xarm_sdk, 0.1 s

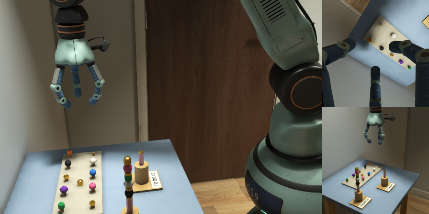R 448 -203 169, 0 -1 -100, 4 100 -1, 57, tips 0 -44 147, 29 17 147, -29 17 147. Camera 515 535 434, -33 -87 -38, -93 36 0
arm.set_servo_cartesian([447.9, -202.8, 168.7, -179.1, -0.2, 177.4])
arm.set_gripper_position(344)
arm.move_thumb(0.0, -43.5, 146.6)
arm.move_index(28.9, 16.7, 146.7)
arm.move_middle(-28.9, 16.7, 146.7)

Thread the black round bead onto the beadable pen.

arm.set_servo_cartesian([475.1, -176.7, 134.7, -179.6, 0.0, 176.4])
arm.set_gripper_position(215)
arm.move_thumb(0.0, -31.5, 146.5)
arm.move_index(17.9, 10.7, 146.7)
arm.move_middle(-17.9, 10.7, 146.7)
